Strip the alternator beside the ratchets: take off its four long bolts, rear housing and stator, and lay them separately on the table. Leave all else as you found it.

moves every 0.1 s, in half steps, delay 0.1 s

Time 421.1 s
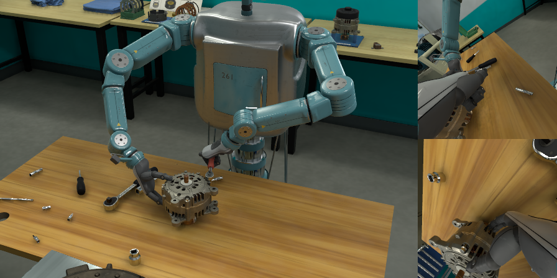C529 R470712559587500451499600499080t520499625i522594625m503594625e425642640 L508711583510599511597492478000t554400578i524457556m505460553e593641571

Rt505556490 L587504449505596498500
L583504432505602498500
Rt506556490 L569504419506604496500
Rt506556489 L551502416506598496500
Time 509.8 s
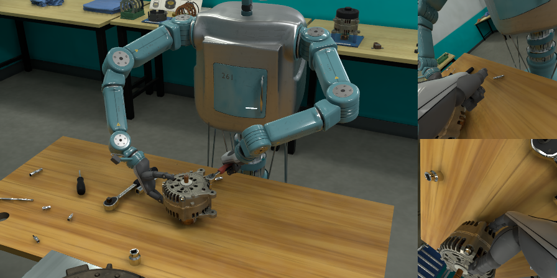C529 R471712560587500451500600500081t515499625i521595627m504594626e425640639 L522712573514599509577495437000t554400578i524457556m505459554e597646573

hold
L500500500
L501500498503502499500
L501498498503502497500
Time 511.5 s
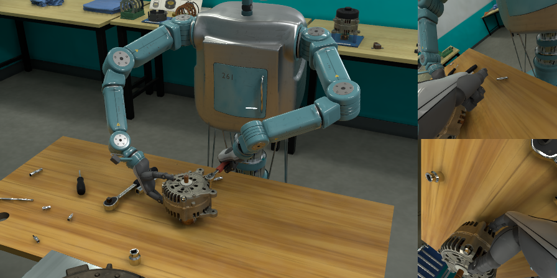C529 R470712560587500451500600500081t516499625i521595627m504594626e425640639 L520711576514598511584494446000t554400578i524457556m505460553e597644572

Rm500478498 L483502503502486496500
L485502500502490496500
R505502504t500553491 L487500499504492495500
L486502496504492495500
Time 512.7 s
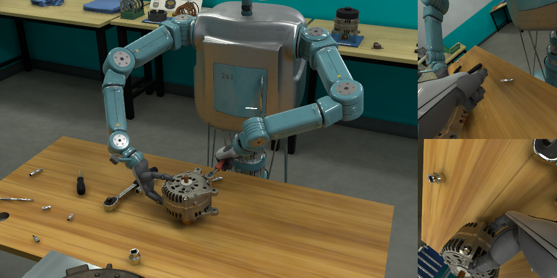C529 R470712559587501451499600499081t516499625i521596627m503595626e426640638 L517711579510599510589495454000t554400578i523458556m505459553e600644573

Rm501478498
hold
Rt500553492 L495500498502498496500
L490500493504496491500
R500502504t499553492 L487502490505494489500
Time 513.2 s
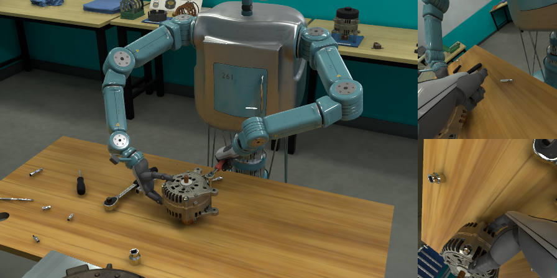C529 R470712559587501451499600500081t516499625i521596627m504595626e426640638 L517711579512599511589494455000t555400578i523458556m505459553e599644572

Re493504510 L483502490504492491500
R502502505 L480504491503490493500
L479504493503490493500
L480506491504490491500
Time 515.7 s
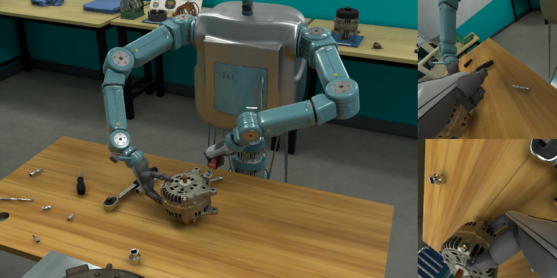C529 R469712559587501450498600498081t522500625i522597627m505595626e424641640 L509711582507599511597496475000t555400578i524458555m506460552e596643572

hold
Rt498553491 L489510486508498488500
L486510487508496488500
L484510486507494490500
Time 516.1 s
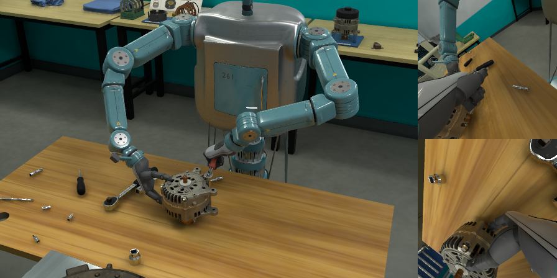C529 R470712559587501450498600498081t522500625i522597627m505595626e424640640 L508711582508599512597495476000t555400578i524458555m506460552e596643572

L484510486507494490500
Rt499553491 L483510488507494490500
L483510488506494492500
L483510488506494492500
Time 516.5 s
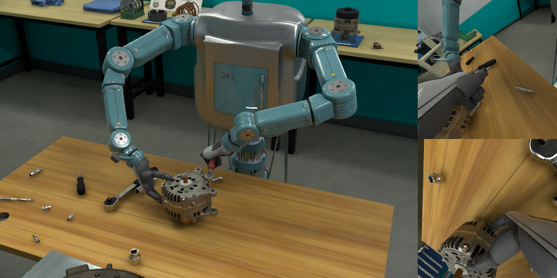C529 R470712560587501450498600499081t520500625i521597627m505595626e424640640 L506711582508599513598495481000t555400578i524457555m506460553e594643572

hold
Rt502553491
Rm499480497
hold
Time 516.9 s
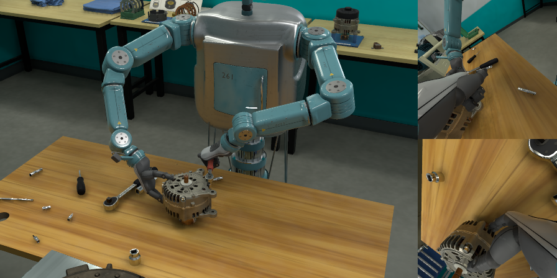C529 R470712560587501451498600499081t519500625i520597627m505595626e424640640 L505711581508599514599494484000t555400578i524457556m506460553e593643572

hold
R498504495502498496500t504553491 L508506493504514495500
L525504494504530495500
R496504494502498495500 L547504484503552497500e508508501
R498506495t505553491 L568504467501570498500e512508503
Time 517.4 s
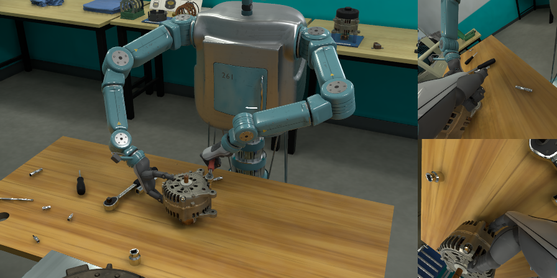C529 R470712560587501451499600499081t518500625i520596627m504595626e424640640 L507711581510599513597493476000t555400578i524457556m506460553e594643572

R498506495 L571502453503578499500e501510503
R498506495t507554491m499481498 L562502449505576498500e479508502
Ri500469501 L549502445505572498500e461502500
L539502443503568497500e445498500
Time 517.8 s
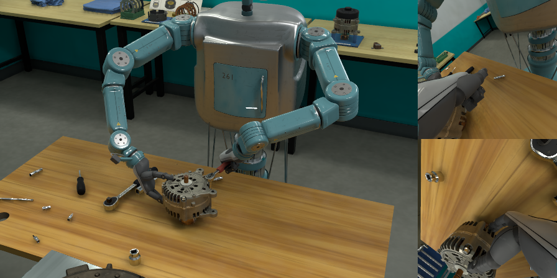C529 R470712560587500451500600500081t518499625i520596627m504595626e425641639 L522712573514599506574494433000t555400578i524457556m505460553e596645572

Rt507554491 L532500438504568495500e429498501
L525500435504568495500e415496503
Rt507554491 L515500432504566495500e400496512
Rt508554491 L508502433502564496500e383496522
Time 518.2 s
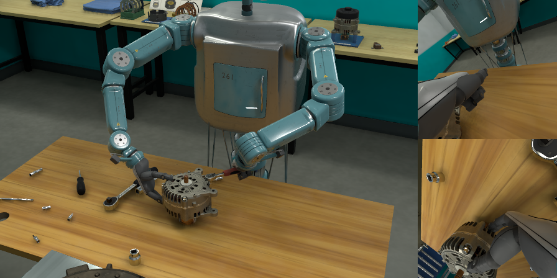C529 R470712559587500451499600500081t518499625i520596627m504595625e425641639 L530712561515599500534495406000t555400578i524457556m505460553e584645572

L502500457502542496500e416498521
L498500499502504496500e489500504
L494502532500470496500e549502489
L488500552500450496500e573502489
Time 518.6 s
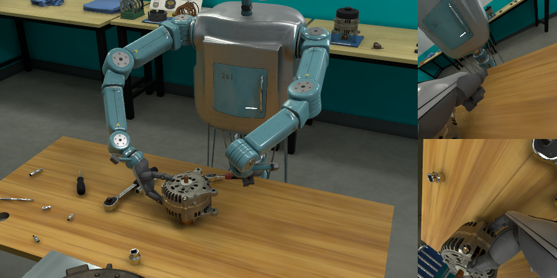C529 R470712559587500452499600499081t519499625i521596627m504594625e425641639 L531712553515599496507495400000t555400578i524457556m505460553e571644574

L480500559501442498500e576504492
Rt507554491m499482498 L471502559501438498500e567508497
Rt508554491 L463502558501436498500e555504499
L458502555502436496500e544502500
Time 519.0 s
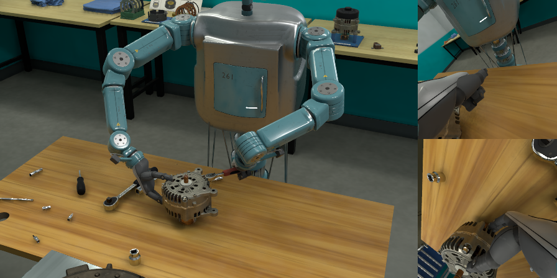C529 R470712559588500452499600499081t520499625i521596627m504594625e425641639 L529712564516599501544494411000t555400578i524457556m505460553e588645572

L452502549502438496500e530502502
L448506542501438498500e519500502
L442506535501438498500e507494499
L439504529503438499500e495492498
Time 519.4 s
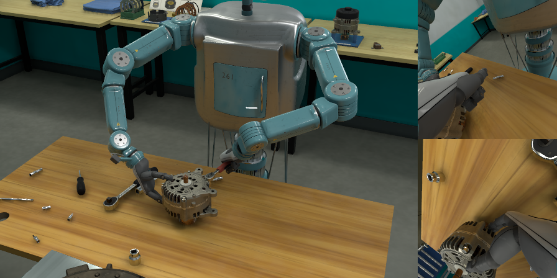C529 R470712560588500452499600499081t520499625i520596627m504594625e425641640 L520711575514599507579493440000t555400578i524457556m505460553e596645572

L436504520503440499500e482488496
Rt509554491m499482498 L437504513502442496500
L442506507502446496500
L447506500501454498500
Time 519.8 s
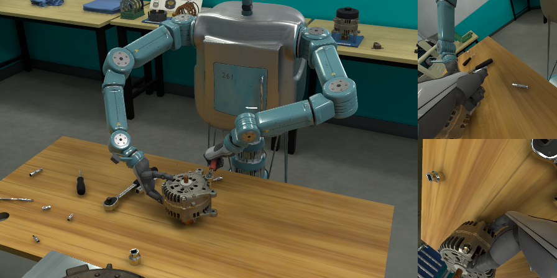C529 R470712560588500452499600499081t520499625i520596627m503594625e425641640 L507712581509599512598493480000t555400578i524457556m505460553e594642571

Ri500470501m499482498 L479504497503484499500
L526504492503528499500
L561504481503562497500
L575502470505578498500e531534509
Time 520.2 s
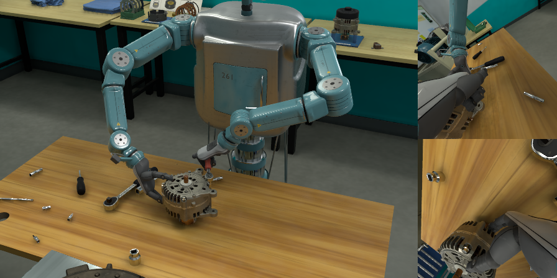C529 R470712560588500452499600499081t520499625i520595627m503594625e425641640 L503712582508599512599493492000t555400578i524457556m506460553e592641571

L580504459507588499500
L582504440507598499500
L576502424506604496500
L560502411506606496500
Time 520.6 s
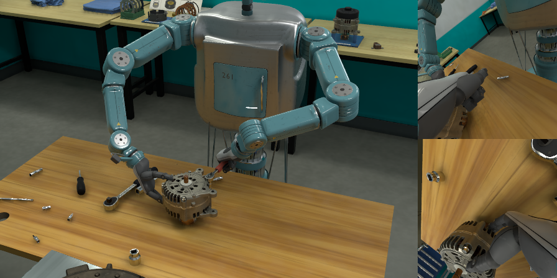C529 R470712560588500452499600499081t520499625i520596627m503594625e425641640 L521712574514599506577493437000t555400578i524457556m505460553e596646573

L543504405506602496500e384486505
Rt509555490 L523502414504586495500e372484512
L508500429502568495500e372492526
Ri499470501 L502500461502540495500e411500523
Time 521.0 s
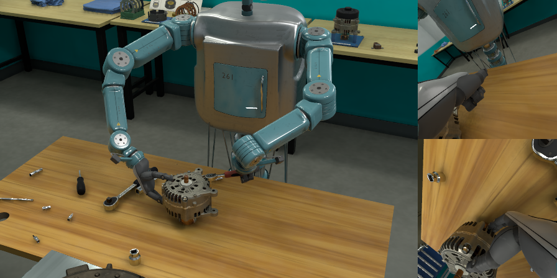C529 R470712559588501452499600499081t520499625i521595627m503594625e425641639 L531712556515599497518495402000t555400578i524457556m505460553e577644573

L499500487502516495500
hold
hold
L500502500501500498500
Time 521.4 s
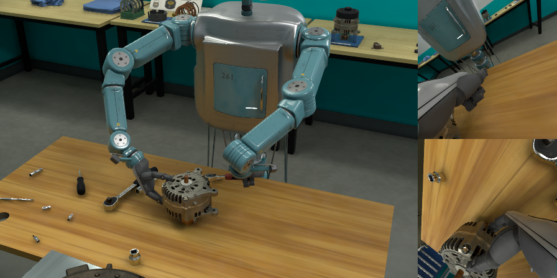C529 R470712559588501452498600499081t520499625i521595627m503594625e425641639 L531711550515599495500495400000t555400578i524457556m505460553e566644576

hold
hold
Rt509555491
hold
hold
Rt510555490
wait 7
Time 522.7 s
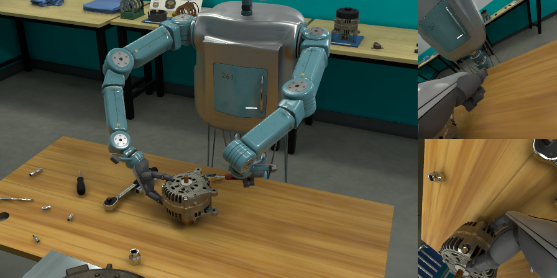C529 R470712559588501452498600498081t521499625i521595627m503594625e425641639 L531712550515599495500495400000t555400578i524457556m505460553e566644576

hold
hold
hold
hold
hold
hold
Ri498471501
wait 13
L497502525501478498500
L495502550501458498500
L491502564501448498500
L482500569502442496500e583500491
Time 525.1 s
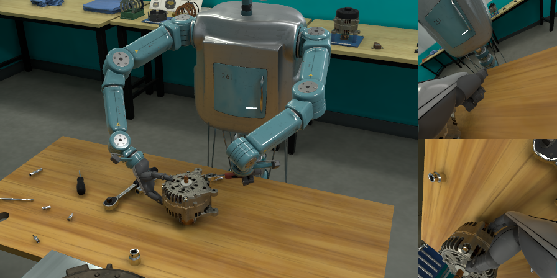C529 R470712559588501452498600498081t521499625i521595627m503594625e425641639 L531712555515599497514495401000t555400578i524457556m505460553e575644573

L467502579501424498500e583502496
L448502586499408497500e575500499
L428502582501400498500e552498501
R502506501505500494500 L416502565501402498500e522492499
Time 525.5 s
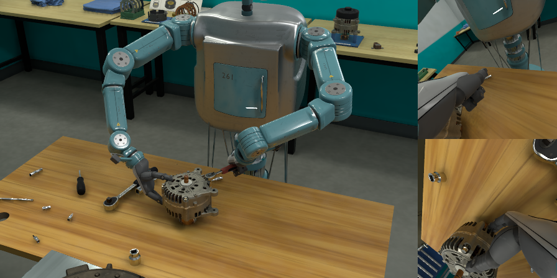C529 R470712559588501452498600498081t521499625i521595627m503594625e425641639 L525712571516599504563493423000t555400578i524457556m505460553e593644572

L416504546500412500500e495488498
L419504529500422500500e474482495
L423504516501428498500
Rm500482499 L425504506501432498500
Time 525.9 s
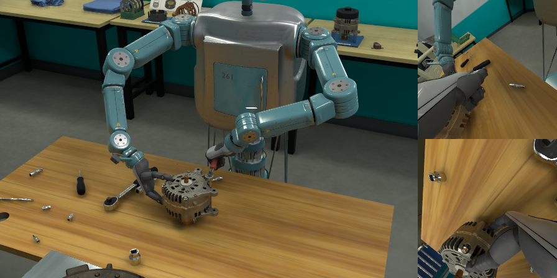C529 R470712559588501452498600498081t521499625i521595627m503594625e425641639 L508712582510599512597493478000t555400578i524457556m505460553e594641571

L453504501500460500500
L509504500501512498500
L553504495501552498500
L572504486501572498500
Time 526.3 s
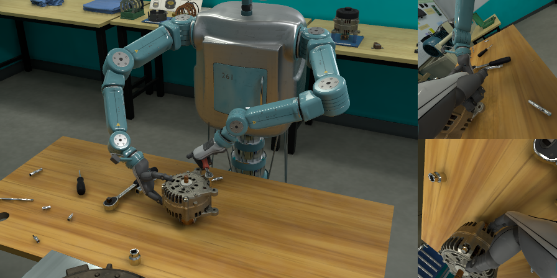C529 R470712559588501452498600498081t521499625i521595627m503594625e425641639 L500712584506599514600493504000t555400578i524457556m505460553e589640571

L575504479503578499500e538534508
L582502464505588498500
L586500446506598496500
L578502430505604498500
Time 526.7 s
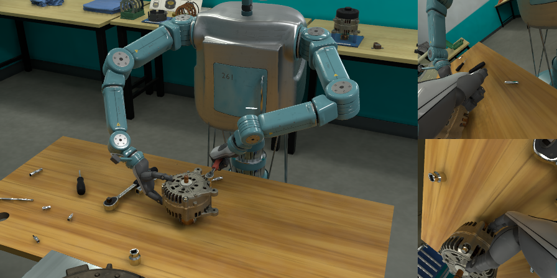C529 R470712559588501452498600498081t521499625i521595627m503594625e425641639 L516711579512599509588493453000t555400578i524457556m505460553e597644572

Rt509555490 L565502415505606498500
L546502413503598497500
L526504422503582497500e396490508
L509504465503540497500
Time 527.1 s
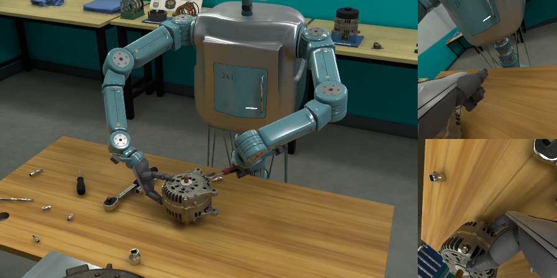C529 R470712559588501452498600498081t521499625i521595627m503594625e425641639 L529711563515599500536495407000t555400578i524457556m505460553e586645572

L496502518502486496500
L480502563500440496500
L460502585500414496500
L439504587499402497500e569504503
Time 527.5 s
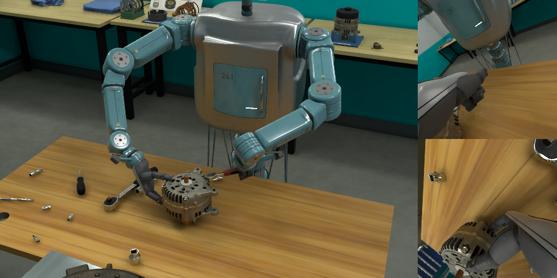C529 R470712559588501452498600498081t521499625i521595627m503594625e425641639 L529711564516599501539494408000t555400578i524457556m505460553e586645572

L424504576499400497500e541494501
L417504557501406498500e512488499
L418506540501416498500e486486496
L421506524500424500500e468484494
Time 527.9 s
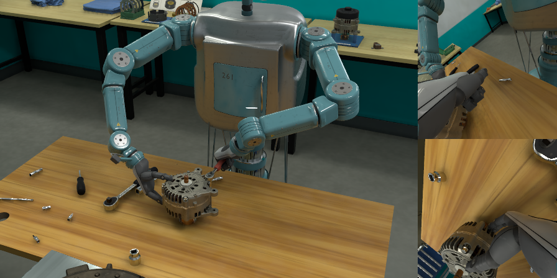C529 R470712559588501452498600498081t521499625i521595627m503594625e425641639 L515711580513599510589493456000t555400578i524457556m505460553e596644572

L424508512500430500500
L430506504501438498500
L473506501501478498500
Ri498472501 L529506498501530498500
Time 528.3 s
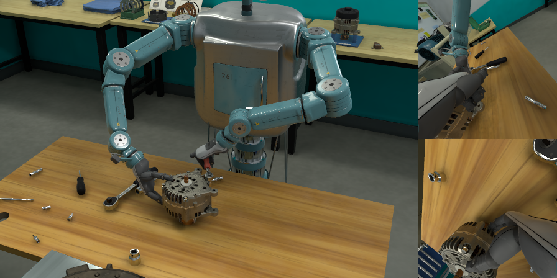C529 R470712559588501452498600498081t521499625i521595627m503594625e425641639 L499711583506599515600493507000t555400578i524457556m505460553e589641571

L567506493501564498500
L578506482501578498500e539522506
Ri499472501 L581504471503586497500e528536510
L584504454503594497500e506526507
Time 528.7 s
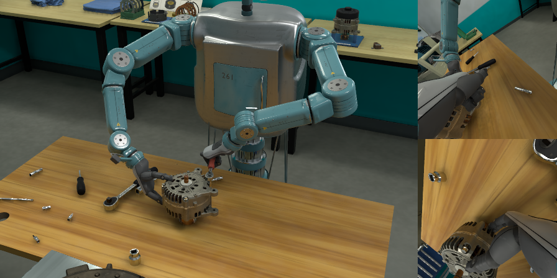C529 R470712559588501452498600498081t521499625i520595627m503594625e425641639 L509711582510599511597494475000t555400578i524457556m505460553e595642572

L583504437503602497500e476510500
L573504421503606497500e442500498
L557502412506604496500e412496500
L537502418504590495500e397496504
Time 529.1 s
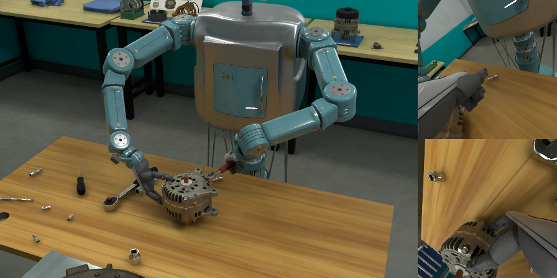C529 R470712559588501452498600498081t521499625i521595627m503594625e425641639 L526711570515599503559494419000t555400578i524457556m505460553e593645572

Rt508555490 L518502440504564495500e410496510
L501502492502512496500e479498504
L487502543500462496500e547502497
L467502577499424497500e583506496
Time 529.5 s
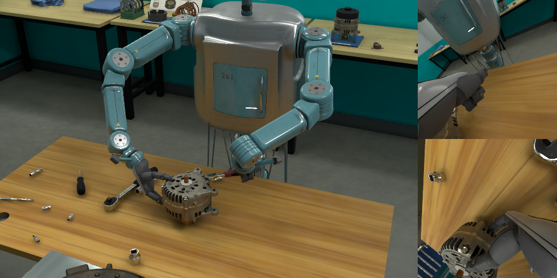C529 R470712559588501452498600498081t521499625i521595627m503594625e425641639 L531711559516599499522495403000t555400578i524457556m505460553e580645573

L450504587499408497500e581506501
L430504583499400497500e557504504
L419504567501402498500e526498501
L417506548501410498500e499490497
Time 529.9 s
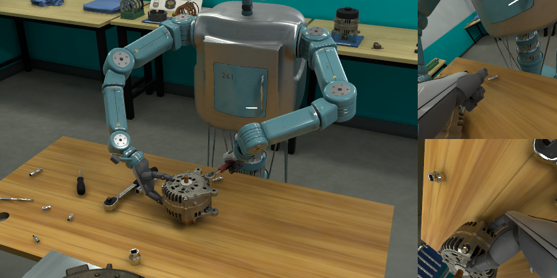C529 R470712559588501452498600498081t521499625i521595627m503594625e425641639 L521711575515599506575493434000t555400578i524457556m505460553e596645572

L418506531501418498500e476486496
L419506519501426498500e459486495
L425508506499432497500
L452506500499458497500
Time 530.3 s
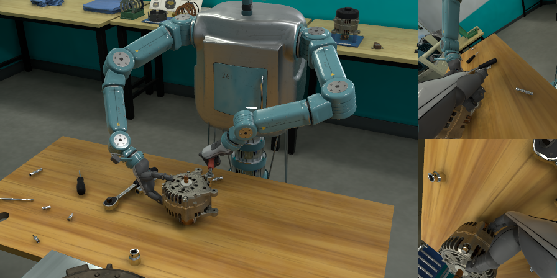C529 R470712559588501452498600498081t521499625i521595627m503594625e425641639 L504711583508599513599493491000t555400578i524457556m505460553e592642572

Rt509555490 L507506499501510498500
L556508497501554498500
L576506486501574498500
L579504476503582497500e533530508
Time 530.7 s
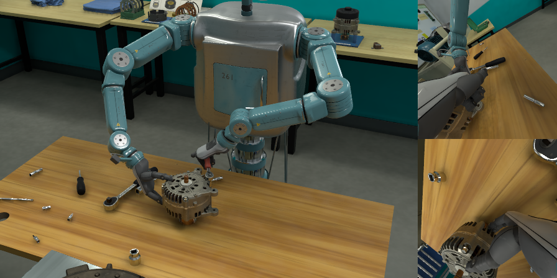C529 R470712559588501452498600498081t521499625i521595627m503594625e425641639 L503711583507599513600494493000t555400578i524457556m505460553e592642571

L583502463504590495500
L584504446505598498500
L577502427505604498500
L564502412505606498500
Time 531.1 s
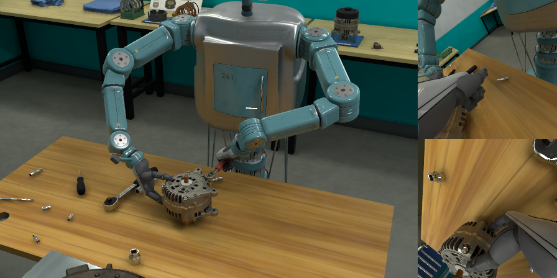C529 R470712559588501452498600498081t521499625i521595627m503594625e425641639 L520711576514599507578494437000t555400578i524457556m505460553e597646573

L545500415504596495500e401490501
L526500424504580495500e394486507
L508500468502534496500e448492503
L493500525502480496500e524504500
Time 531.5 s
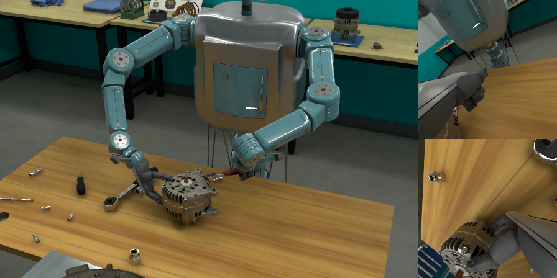C529 R470712559588501452498600498081t521499625i521595627m503594625e425641639 L531712559515599498523495403000t555400578i524457556m505460553e580645573

L477500566500436496500e573508498
L455500585500412496500e581506499
L435502585499400497500e567502502
Ri498473501 L418502575501396498500e540498503
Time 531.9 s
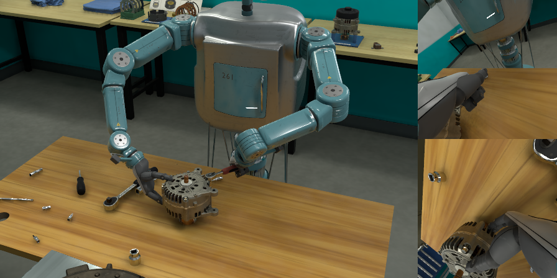C529 R470712559588501452498600498081t521499625i521595627m503594625e425641639 L526711569516599503556493417000t555400578i524457556m505460553e592646572

L414502555501404498500e509494500
L416502537501416498500e485488495
L418504522500422500500e465486495
L422504509500428500500
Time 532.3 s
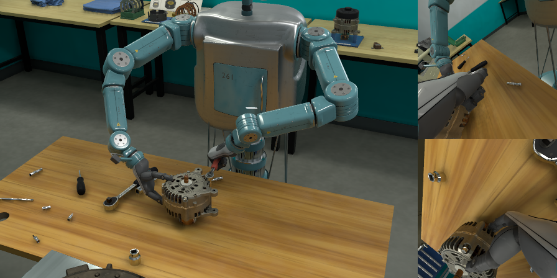C529 R470712559588501452498600498081t521499625i520595627m503594625e425641639 L509711582511599511596492473000t555400578i524457556m505460553e595644572

Ri499473501 L440504502500446500500
L491502500503494499500
L543502497503542497500
L573504489501570498500
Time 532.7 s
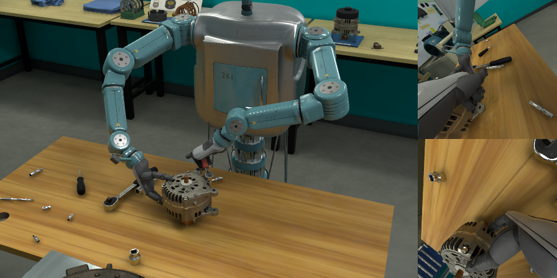C529 R470712559588500452498600498081t521499625i521595627m503594625e425641639 L499711584506599514600493507000t555400578i524457556m505460553e589643572

L579502481503580499500
L580500468505586498500e523530508
L584502450505596498500e498526505
L581500433505602498500e467510500
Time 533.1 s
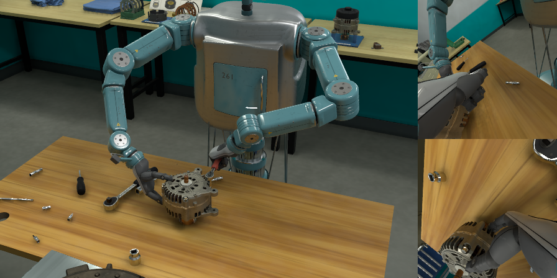C529 R470712559588501452498600498081t521499625i520595627m503594625e425641639 L515711580512599509589493456000t555400578i524457556m505460553e597645573

L568500417505606498500e431496497
L550500413506600496500e406488499
L530500419506586496500e395486505
L515500441503562497500e411490508
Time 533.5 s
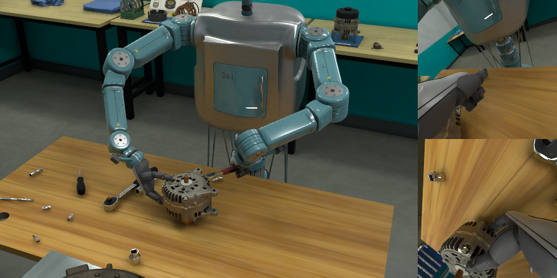C529 R470712559588501452498600498081t521499625i521595627m503594625e425641639 L529712564516599500539494408000t555400578i524457556m505460553e587646572

L505498469503532497500
L501500492
hold
hold
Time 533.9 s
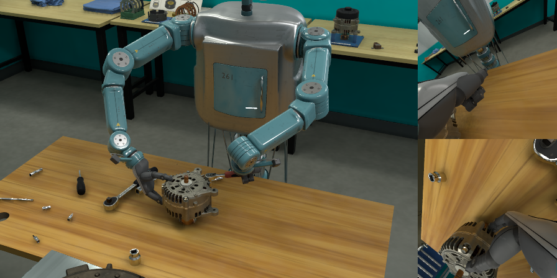C529 R470712559588501452498600498081t521499625i521595627m503594625e425641639 L531711556516599497512495401000t555400578i524457556m505460553e575644573

L493500530501474498500
L485500557499446497500
L469500578499422497500e590504495
L451500585501408498500e581502499
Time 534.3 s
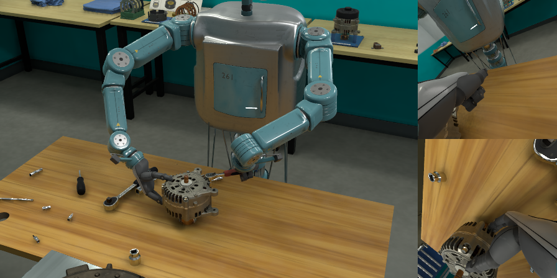C529 R470712559588501452498600498081t521499625i521595627m503594625e425641639 L530711561516599499530494405000t555400578i524457556m505460553e583645572

L432502583501400498500e560502503
Rt508555490 L419502569501400498500e530496501
L416504550500408500500e503490497
L418504531500418500500e480486495
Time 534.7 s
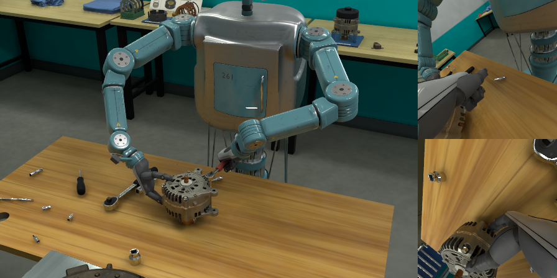C529 R470712559588501452498600498081t521499625i521595627m503594625e425641639 L517711578514599508585492447000t555400578i524457556m505460553e596645572

L419504519500424500500e462486496
L424504508501430498500e451492498
L449502501503454499500e463498499
L501504498502504501500e498498499
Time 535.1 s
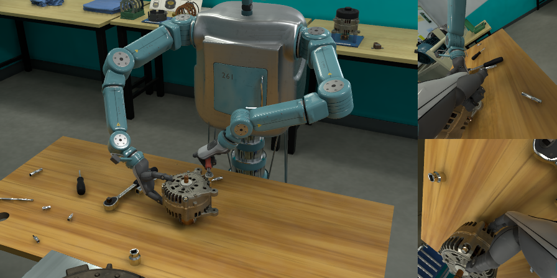C529 R470712559588501452498600498081t521499625i520595627m503594625e425641639 L500711583507599514600493502000t555400578i524457556m505460553e590642571

L550504496501548498500e531496499
L576504488501572498500
L578502478503580499500e538528508
L583500463505588498500
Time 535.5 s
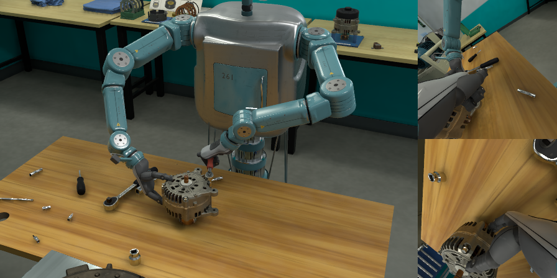C529 R470712559588501452498600498081t521499625i520595627m503594625e425641639 L507711583509599512598493481000t555400578i524457556m505460553e594642571

L586502446505598498500
L578502428505604498500
L565502415505606498500
L546502413505596498500
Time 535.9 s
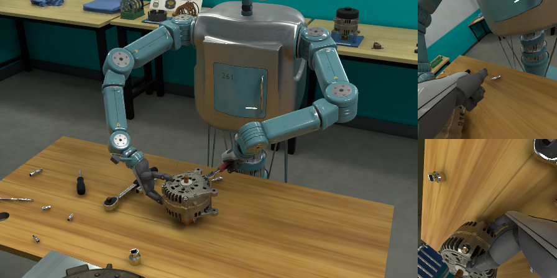C529 R470712559588501452498600498081t521499625i520595627m503594625e425641639 L524711572515599504566494425000t555400578i524457556m505460553e594646572

L528502423504582495500
L510502463502540496500e443490505
Ri499474501 L495502520502484496500e517496497
L478502564502438496500e571506497
